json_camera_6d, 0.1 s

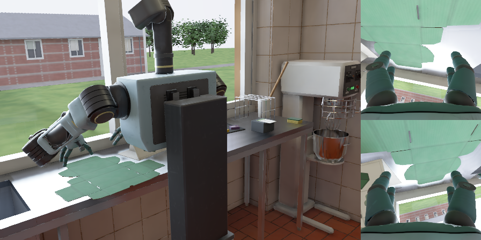R -286 105 1628, -44 80 40, -71 -4 -71, 112, tips 19 -66 131, 19 66 131, -19 66 131, -19 -66 131. L -484 168 1485, -10 77 64, -77 35 -54, 112, tips 19 66 131, 19 -66 131, -19 -66 131, -19 66 131. Base. Camera 1553, -4 -97 -24
{"right": {"position": [-0.286, 0.105, 1.628], "rotation": [0.549, 0.599, -0.583, -0.708, -0.037, -0.705], "gripper": 0.112, "thumb": [0.019, -0.066, 0.131], "index": [0.019, 0.066, 0.131], "middle": [-0.019, 0.066, 0.131], "ring": [-0.019, -0.066, 0.131]}, "left": {"position": [-0.484, 0.168, 1.485], "rotation": [0.637, 0.539, -0.551, -0.765, 0.352, -0.539], "gripper": 0.112, "thumb": [0.019, 0.066, 0.131], "index": [0.019, -0.066, 0.131], "middle": [-0.019, -0.066, 0.131], "ring": [-0.019, 0.066, 0.131]}, "base": [0.000, 0.000, 0.000]}

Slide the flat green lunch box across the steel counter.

{"right": {"position": [-0.266, 0.124, 1.632], "rotation": [0.629, 0.545, -0.555, -0.664, 0.006, -0.747], "gripper": 0.112, "thumb": [0.019, -0.066, 0.131], "index": [0.019, 0.066, 0.131], "middle": [-0.019, 0.066, 0.131], "ring": [-0.019, -0.066, 0.131]}, "left": {"position": [-0.484, 0.168, 1.485], "rotation": [0.637, 0.539, -0.551, -0.765, 0.353, -0.539], "gripper": 0.112, "thumb": [0.019, 0.066, 0.131], "index": [0.019, -0.066, 0.131], "middle": [-0.019, -0.066, 0.131], "ring": [-0.019, 0.066, 0.131]}, "base": [0.000, 0.000, 0.000]}
